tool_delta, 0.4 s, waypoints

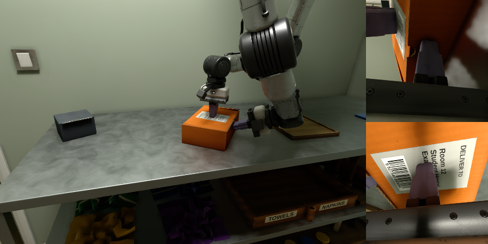R 114 263 746, -2 100 1, -92 -2 39, 0. L 201 296 708, -85 37 37, 34 93 -15, 0. Base. Camera 347, 0 37 93, 100 0 0

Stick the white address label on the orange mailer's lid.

R500446506502500500500 L500500503499500500501 B500500500
